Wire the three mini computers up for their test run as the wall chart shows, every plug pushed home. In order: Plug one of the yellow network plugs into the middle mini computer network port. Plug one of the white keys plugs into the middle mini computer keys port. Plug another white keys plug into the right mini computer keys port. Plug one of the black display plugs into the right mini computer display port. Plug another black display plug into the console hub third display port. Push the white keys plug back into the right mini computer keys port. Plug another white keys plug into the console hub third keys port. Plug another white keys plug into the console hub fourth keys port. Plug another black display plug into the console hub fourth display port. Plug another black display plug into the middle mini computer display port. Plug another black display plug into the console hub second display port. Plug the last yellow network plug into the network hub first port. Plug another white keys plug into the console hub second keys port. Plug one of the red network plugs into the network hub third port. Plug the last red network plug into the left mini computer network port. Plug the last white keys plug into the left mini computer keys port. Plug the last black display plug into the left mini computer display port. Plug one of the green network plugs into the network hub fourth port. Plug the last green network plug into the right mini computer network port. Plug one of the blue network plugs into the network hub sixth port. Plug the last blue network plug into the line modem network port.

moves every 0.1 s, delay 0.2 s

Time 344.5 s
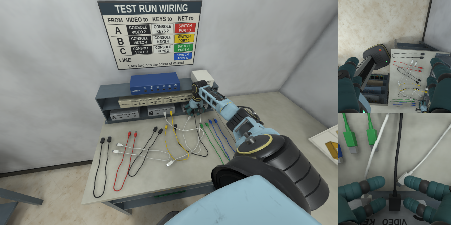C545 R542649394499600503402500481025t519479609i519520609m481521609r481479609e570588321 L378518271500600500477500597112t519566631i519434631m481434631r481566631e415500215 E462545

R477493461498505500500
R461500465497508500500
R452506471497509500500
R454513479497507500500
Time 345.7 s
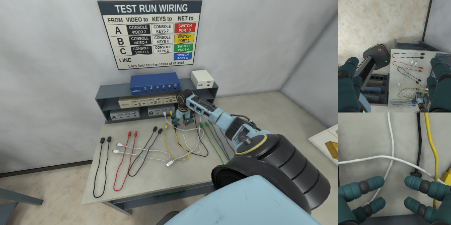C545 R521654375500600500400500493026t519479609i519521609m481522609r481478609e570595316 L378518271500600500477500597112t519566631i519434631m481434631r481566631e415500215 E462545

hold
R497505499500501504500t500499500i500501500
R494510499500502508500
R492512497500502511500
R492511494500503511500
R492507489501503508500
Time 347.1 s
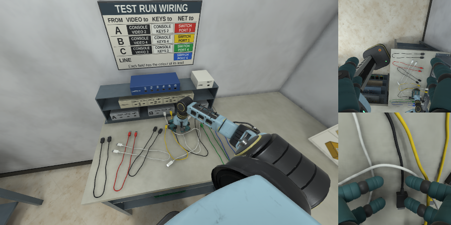C545 R514659367488599500401488500028t519478609i519522609m481522609r481478609e573599311 L378518271500600500477500597112t519566631i519434631m481434631r481566631e415500215 E462545

R495508500498500492500
R498506503498500494500
R499504505
R500502506m500501501
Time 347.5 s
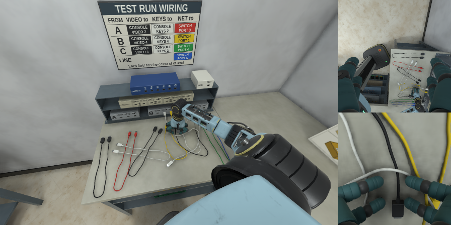C545 R512662365497600499400497500028t519478609i519522609m481522609r481478609e568600312 L378518271500600500477500597112t519566631i519434631m481434631r481566631e415500215 E462545

R500502505499500499500i500501500
R500501503499500500500
Ri500502501
hold
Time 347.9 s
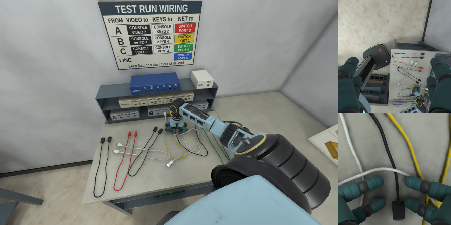C545 R512663367500600498400500500027t519478609i519521608m481522609r481478609e565600314 L378518271500600500477500597112t519566631i519434631m481434631r481566631e415500215 E462545

Ri500502502
hold
Ri500503502
R500501500500499499500
R498501501500497499500
R497501503500496499500i500503503
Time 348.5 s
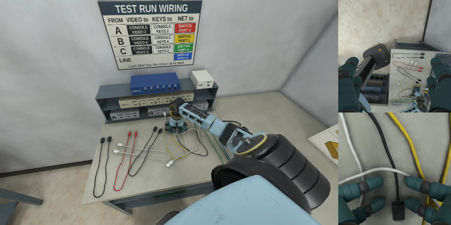C545 R511663368500600497400500499027t519478609i519521608m481522609r481478609e564600314 L378518271500600500477500597112t519566631i519434631m481434631r481566631e415500215 E462545

R497501505500497500500
R498501506500498500500
R499502507i500504503
R500502506
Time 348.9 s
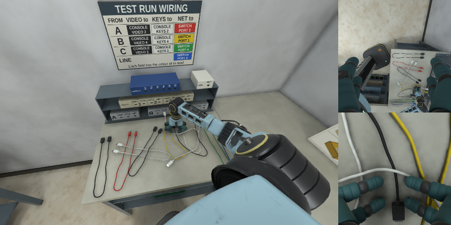C545 R511663369500600497400500496027t519478609i519521608m481522609r481478609e563600315 L378518271500600500477500597112t519566631i519434631m481434631r481566631e415500215 E462545

R501503504m500501501
hold
Ri500504503
Rt500505500i500496501m500495500r500505500
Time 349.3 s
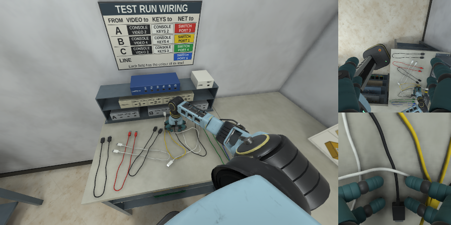C545 R510663371500600496400500495028t519478609i519522609m481522609r481478609e561599316 L378518271500600500477500597112t519566631i519434631m481434631r481566631e415500216 E462545

hold
Rt500505500i500496501m500495500
Rt500505500i500496501m500495500r500505500
Rt500505500i500496501m500495501
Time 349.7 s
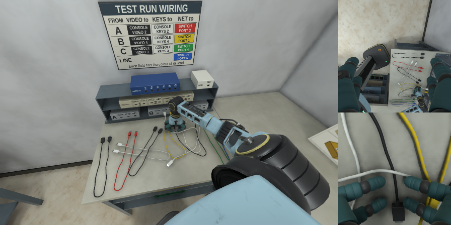C545 R510663371500600497400500495022t519481609i519520608m481519609r481481609e561599316 L378518271501600500477500597112t519566631i519434631m481434631r481566631e415500216 E462545

Rt500505500i500496501r500505501
Rt500505500i500496501m500496500r500504500
Rt500505500i500496501m500495500r500505500
Rt500505500i500496501r500505500
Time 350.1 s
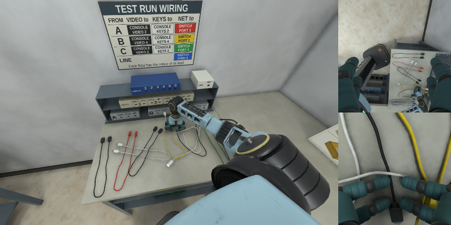C545 R510663371500600497400500495012t519487609i519515608m481514609r481486609e561599316 L378518271500600500477500597112t519566631i519434631m481434631r481566631e415500215 E462545

R501502499t500505500i500496502m500496501r500504501
Rt500505500m500501501
Rt500506499i500502501r500499500
Rt500506499m500501500
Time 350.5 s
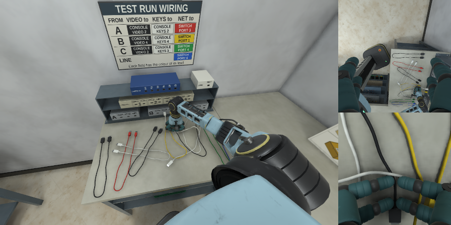C545 R510663371500600497400500495002t519493610i519511608m481510609r481491609e561599316 L378518271501600500477500597112t519566631i519434631m481434631r481566631e415500215 E462545

Rt500503497i500496498m500495497r500505497
Ri500494498m500494497
Rt500502497
Ri500496499m500495498
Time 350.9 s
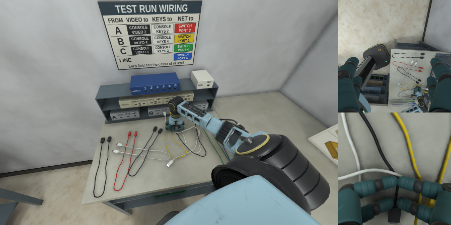C545 R510663371500600497400500495000t519497610i519511607m481510609r481491609e561599316 L378518271500600500477500597112t519566631i519434631m481434631r481566631e415500215 E462545

hold
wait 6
R501502499499503500500t500501498i500498500m500497498r500503498
R501502498499505500500t500493500i500504501m500504500r500495500
Rt500488500i500511502m500512501r500487501
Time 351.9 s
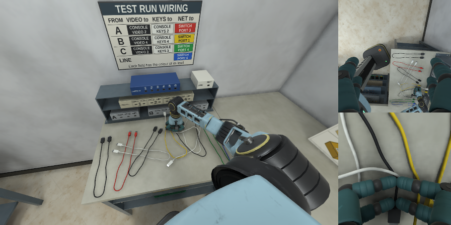C545 R510663371500600497400500495000t519496609i519509607m481509608r481492608e561599316 L378518271500600500477500597112t519566631i519434631m481434631r481566631e415500215 E462545

Rt500486500i500514502m500514501r500485501
R500501499500501500500t500486500i500514503m500514502r500486502
R500500499t500491500i500512502m500511501r500488501
R500498499t500496500i500510502m500509501r500491501
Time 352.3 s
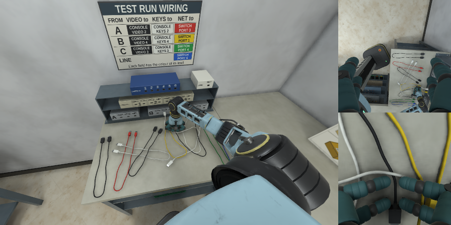C545 R510663371500600496400500499014t519485609i519515607m481516608r481484608e561599316 L378518271500600500477500597112t519566631i519434631m481434631r481566631e415500215 E462545

R500496500i500508502m500506501
R500493501i500506502r500498501
R500492504i500505502r500501500
R500493507i500500501m500503501
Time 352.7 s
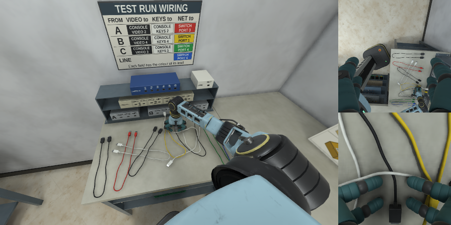C545 R510663370500600496400500499031t519477609i519524608m481525609r481475609e561599316 L378518271500600500477500597112t519566631i519434631m481434631r481566631e415500215 E462545

R500496509i500498500r500502500
R500500508
R500503507i500498499m500501500
R500506504
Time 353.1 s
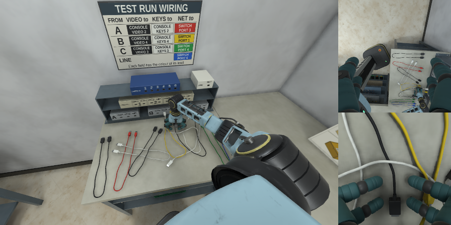C545 R510661373500600496400500499032t519477609i519525610m481525610r481476609e560598317 L378518271500600500477500597112t519566631i519434631m481434631r481566631e415500215 E462545

R500508501
R500506500m500500499
Rm500499500
hold
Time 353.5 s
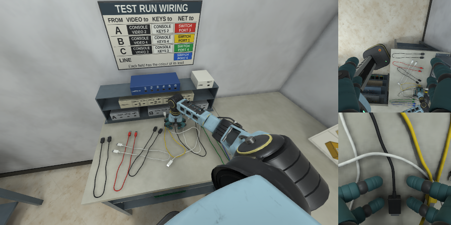C545 R510663375500600496400500499030t519477609i519523609m481525609r481477609e558598318 L378518271500600500477500597112t519566631i519434631m481434631r481566631e415500215 E462545

hold
Rm500499501
hold
R501502499
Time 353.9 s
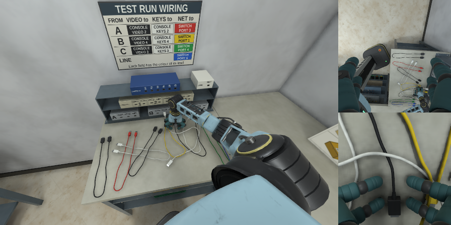C545 R510663375500600497400500499030t519477609i519523609m481524609r481477609e558598318 L378518271500600500477500597112t519566631i519434631m481434631r481566631e415500215 E462545

R501503499499499500500
R501504500t500505500i500495500m500495501r500505501
hold
Rt500505500i500495500r500504501
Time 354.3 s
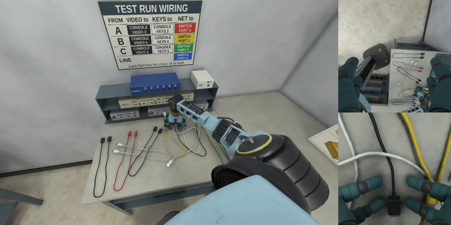C545 R510663375500600497400500499030t519477609i519523609m481524609r481477609e558598318 L378518271500600500477500597112t519566631i519434631m481434631r481566631e415500215 E462545

R501503499t500505500i500495500m500496501r500504501
Rt500505500i500495500m500496501r500504501
Rt500505500i500495500m500496501r500504501
Rt500505500i500495500m500501501r500499501
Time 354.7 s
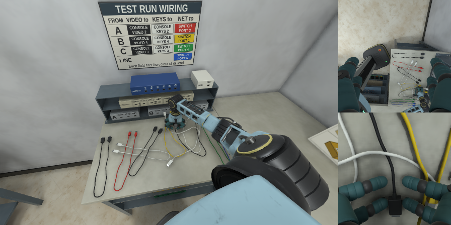C545 R510663376500600497400500498017t519484609i519517609m481518608r481483608e558598318 L378518271501600500477500597112t519566631i519434631m481434631r481566631e415500216 E462545

Rt500505500i500495500
Rt500505500i500495500
Rt500505500i500495500
Rt500505500i500495500
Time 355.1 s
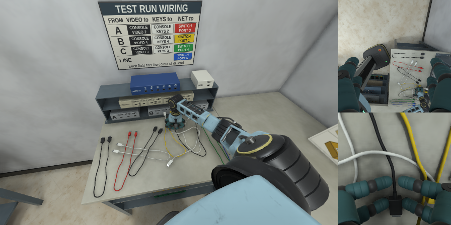C545 R510663375500600497400500498005t519490609i519511609m481518608r481484608e558598318 L378518271500600500477500597112t519566631i519434631m481434631r481566631e415500215 E462545

Rt500505500i500495500
Rt500505500i500495500
Rt500503498i500496497m500497499r500503499
Rt500507494i500488491m500489494r500511494
Rt500511489i500482484m500482488r500517488
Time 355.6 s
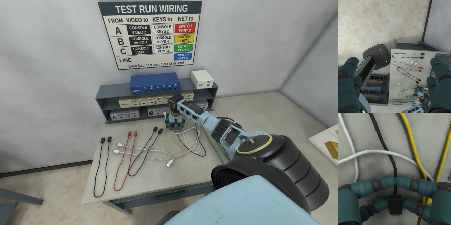C545 R510663376500600496400500498000t519495611i519508610m481519609r481483609e557598318 L378518271500600500477500597112t519566631i519434631m481434631r481566631e415500216 E462545

Rt500513488i500481482m500482486r500518486
Rt500512489i500482483m500483487r500517487
hold
hold
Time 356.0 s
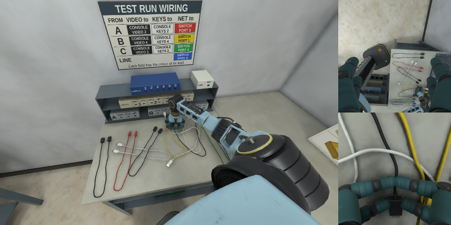C545 R510664375500600496400500498000t519495609i519507609m481516607r481486607e557598318 L378518271500600500477500597112t519566631i519434631m481434631r481566631e415500215 E462545

R501499493
R501495489
R500484489
R499472491
R497460494500499499500
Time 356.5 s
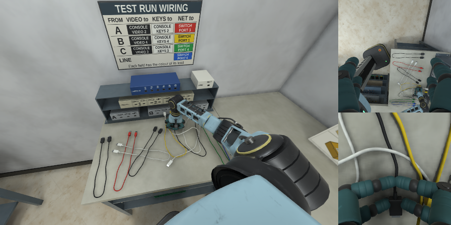C545 R510663373500600496400500498000t519495609i519507609m481516607r481486607e559599317 L378518271501600500477500597112t519566631i519434631m481434631r481566631e415500215 E462545

R494451495501498499500
R490443496503495500500
R486439496504492500500
R484441500504490500500
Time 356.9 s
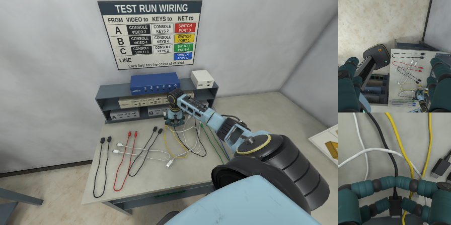C545 R509649371500600497400500497000t519495609i519507609m481516607r481486607e562597318 L378518271500600500477500597112t519566631i519434631m481434631r481566631e415500215 E462545

R483448506504491500500
R484466516503494500500
R487484524
R491497524
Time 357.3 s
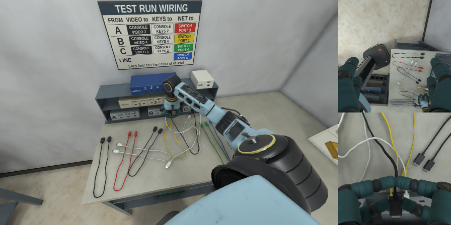C545 R503630372500600503401500487000t519495609i519507609m481516607r481486607e561592322 L378518271500600500477500597112t519566631i519434631m481434631r481566631e415500215 E462545

R495503520500499500500
R498503511
hold
hold
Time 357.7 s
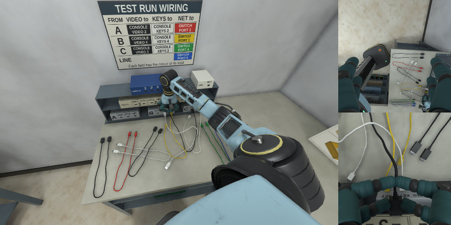C545 R500629380500600503401500485000t519495609i519507609m481516607r481486607e554589325 L378518271500600500477500597112t519566631i519434631m481434631r481566631e416500215 E462545

R501499499501500500500
hold
hold
R500500499
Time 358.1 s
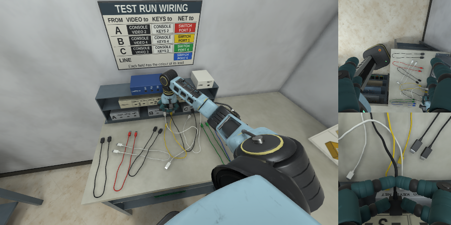C545 R500629381500600503401501485000t519495609i519507609m481516607r481486607e553589326 L378518271500600500477500597112t519566631i519434631m481434631r481566631e415500215 E462545

hold
R500500499
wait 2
R499497501
R499496503499501501500
R499496504
R500497504
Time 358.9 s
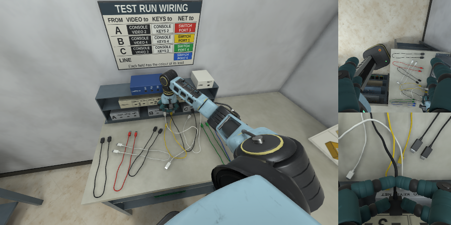C545 R500629381500600503401501484000t519495609i519507609m481516607r481486607e553589326 L378518271500600500477500597112t519566631i519434631m481434631r481566631e415500215 E462545

R500498505
R499499505
R499499506
R499499506
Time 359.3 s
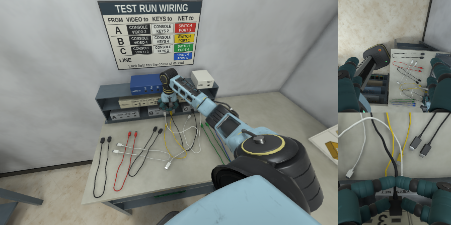C545 R500629383499600502401500485000t519495609i519507609m481516607r481486607e551588326 L378518271500600500477500597112t519566631i519434631m481434631r481566631e415500215 E462545

R499498506
R499497506
R499497507
R499498508
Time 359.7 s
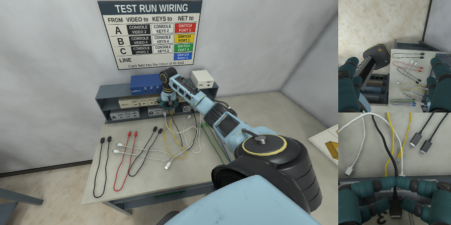C545 R499629386499600502401500485000t519495609i519507609m481516607r481486607e549586327 L378518271500600500477500597112t519566631i519434631m481434631r481566631e415500215 E462545

R498499509
R499499510
R499500508
hold
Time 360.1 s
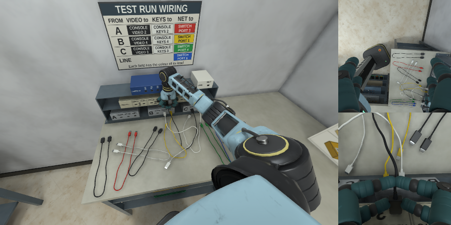C545 R499628388499600503401500485000t519495609i519507609m481516607r481486608e547585329 L378518271500600500477500597112t519566631i519434631m481434631r481566631e415500216 E462545

R500499501
R501499498
R501499497500500500500
hold
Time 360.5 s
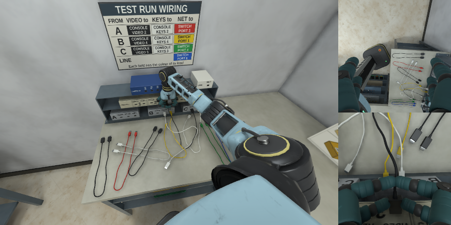C545 R498628389499600503401500485000t519495609i519507609m481516607r481486608e546585329 L378518271500600500477500597112t519566631i519434631m481434631r481566631e415500217 E462545

hold
hold
hold
hold
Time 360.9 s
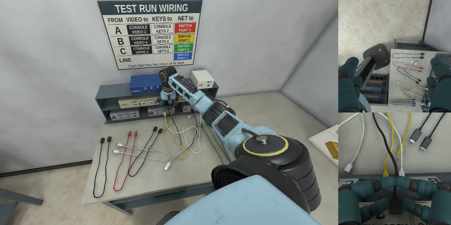C545 R499628387499600503401500485000t519495609i519507609m481516607r481486608e548586328 L378518271500600500477500597112t519566631i519434631m481434631r481566631e415500215 E462545

hold
hold
R501498498
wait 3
Rt500506493i500489490m500488492r500512491
Rt500494498i500502497m500497498r500502498
R501498498t500486500i500512500m500503501r500494501
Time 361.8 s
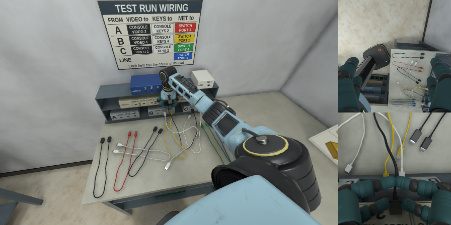C545 R499628387499600502401500485000t519495609i519507609m481516608r481486608e548585327 L378518271500600500477500597112t519566631i519434631m481434631r481566631e416500214 E462545

Rt500486501i500515501m500504501r500493501
Rt500490501i500512502m500504501r500494501
Ri500505501m500503501r500497500
Rt500499500m500501500
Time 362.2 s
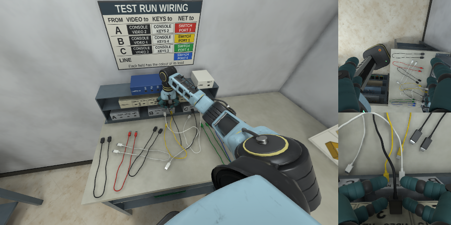C545 R499628387499600503401500485020t519482609i519517608m481519609r481481609e548585328 L378518271500600500477500597112t519566631i519434631m481434631r481566631e416500214 E462545

R500498499
R500492497r500501500
R501486493t500506500i500494500m500494500r500506500
R503482483t500504499i500497499m500497499r500504499
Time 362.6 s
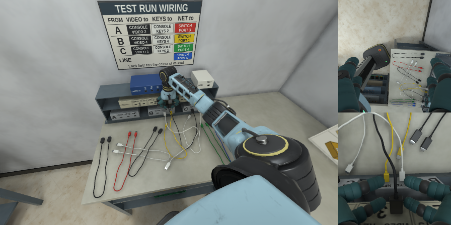C545 R499628387499600503401500485025t519479609i519520609m481521609r481479609e548585328 L378518271500600500477500597112t519566631i519434631m481434631r481566631e415500215 E462545

R507482471t500505497i500491495m500491495r500508495
R515488459t500505500i500495500m500495500r500505500e536504492
R525495450t500504501e554495490
R536505443498499499500t500503502i500497503m500497503r500503503e569483486
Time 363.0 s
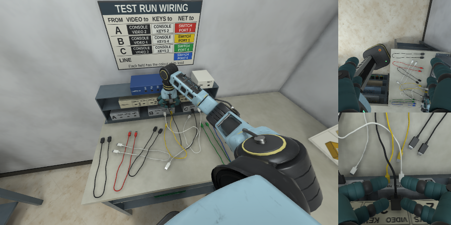C545 R501622381499600503401500485013t519485607i519514607m481515607r481485607e552586327 L378518271501600500477500597112t519566631i519434631m481434631r481566631e416500215 E462545

R544514440496499499500t500501500i500498500m500498500r500502500e573476480
R548525439495499500500t500506496i500490494m500491494r500509494
R547532442495499500500t500502499i500496498m500497498r500503498
R545539444495498500500t500505498i500493496m500493496r500507496
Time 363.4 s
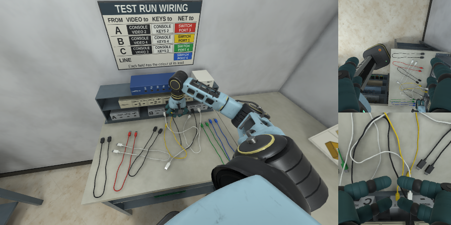C545 R512624363500600503401500485006t519488609i519511609m481511608r481489608e574583322 L378518271501600500477500597112t519566631i519434631m481434631r481566631e415500215 E462545

R542542446496498499500t500499502i500504503m500503503r500497503
R539542450496498499500t500498502
R535540454t500498502m500503503r500497503e501434503
R530536461497499500500e496459503
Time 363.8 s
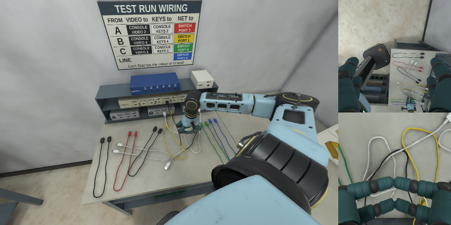C545 R528638345501600500401501483000t519491608i519507607m481508607r481492607e593564315 L378518271501600500477500597112t519566631i519434631m481434631r481566631e415500215 E462545

R525531468
R519525476
R514519482
R508511489499500500500
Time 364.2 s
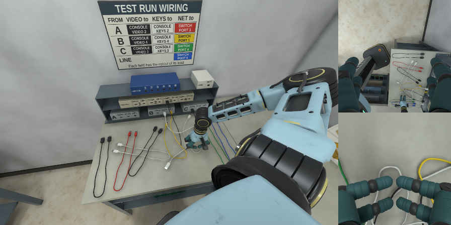C545 R538650333501600498402501482004t519490609i519510609m481510609r481490609e593547316 L378518271501600500477500597112t519566631i519434631m481434631r481566631e415500215 E462545

hold
hold
hold
hold
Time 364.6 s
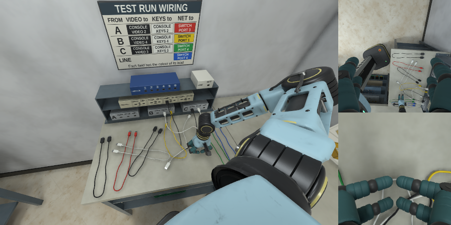C545 R540654330501600497402500482004t519490609i519510609m481510609r481490609e593546316 L378518271500600500477500597112t519566631i519434631m481434631r481566631e415500215 E462545

R501499499
hold
R500503500
R500511500500500501500
R500517500
R500519500
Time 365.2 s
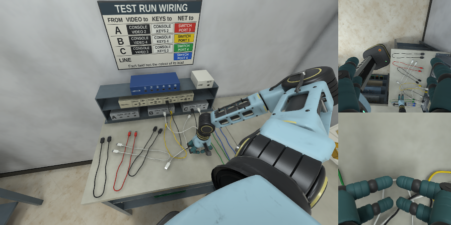C545 R540654330501600497402500482004t519490609i519510609m481510609r481490609e593547316 L378518271500600500477500597112t519566631i519434631m481434631r481566631e415500215 E462545

R500517499
R500514499
R500510499
R500506499
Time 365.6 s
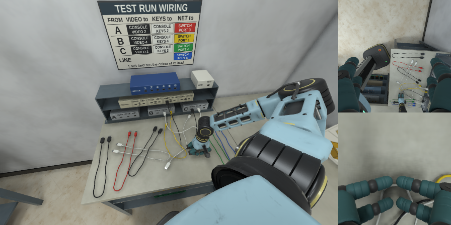C545 R540660330500600496402499482004t519490609i519510609m481510609r481490609e595554315 L378518271500600500477500597112t519566631i519434631m481434631r481566631e415500215 E462545

R500503496
R501501492
R502501485r500499501
R503500479m500501501
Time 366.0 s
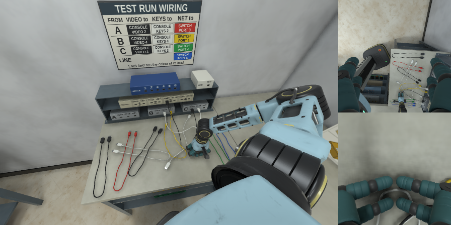C545 R540663330500600497402500482004t519490609i519510609m481510608r481491608e595558314 L378518271500600500477500597112t519566631i519434631m481434631r481566631e415500216 E462545

R504500473
R504500470
R504500471m500502502r500499502
R503500473r500499502
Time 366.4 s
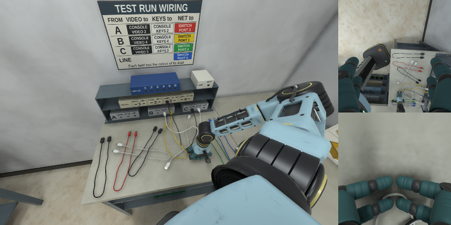C545 R541663325500600497402500482004t519490609i519510609m481509608r481490608e595555314 L378518271500600500477500597112t519566631i519434631m481434631r481566631e415500215 E462545

R502498482
R501495490
R501490496
R500485499
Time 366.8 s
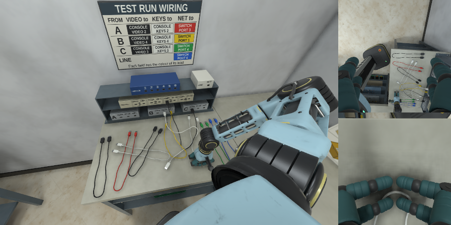C545 R542663317500600497402500482004t519490609i519510609m481510609r481490609e595552315 L378518271500600500477500597112t519566631i519434631m481434631r481566631e415500216 E462545

R500481499m500499499r500500499
R500479498
R500483498
R501490498
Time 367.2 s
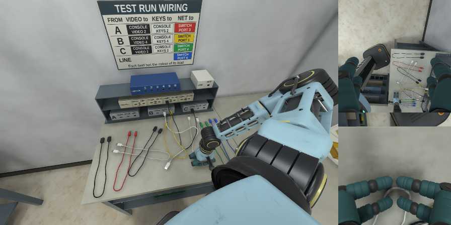C545 R542659316500600497402500482004t519490609i519510609m481511610r481489610e593547316 L378518271500600500477500597112t519566631i519434631m481434631r481566631e415500215 E462545

hold
hold
hold
R500499499
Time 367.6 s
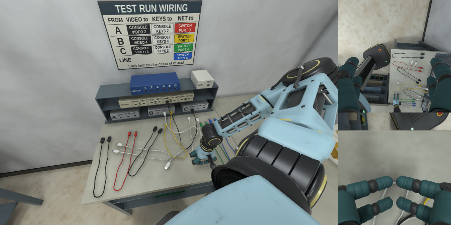C545 R542655316500600497402500482004t519490609i519510609m481510609r481490609e592541316 L378518271500600500477500597112t519566631i519434631m481434631r481566631e415500216 E462545

hold
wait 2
R500500500
hold
hold
